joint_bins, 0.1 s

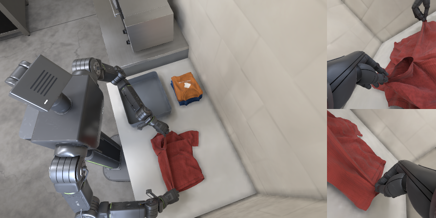R joints -11 30 -1 91 -119 37 138, 442 -303 59, 18 9 -98, 88 43 20, 0, tips 13 37 104, 17 42 105, 3 41 107, -10 38 103, -23 40 92. L joints 6 32 -56 111 -12 -39 43, 397 26 106, 27 -17 -95, -80 50 -32, 0, tips 14 -38 105, 19 -45 106, 2 -38 105, -10 -38 102, -23 -40 91. Torso joints 897. Base. Camera 441 -277 1208, -4 40 -92, 100 -1 -5

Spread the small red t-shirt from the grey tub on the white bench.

131 127 127 125 126 130 129 1 128 128 128 128 128 128 128 128 128 128 128 128 128 128 128 130 126 128 122 129 128 128 0 128 128 128 128 128 128 128 128 128 128 128 128 128 128 128 128 128 128 128
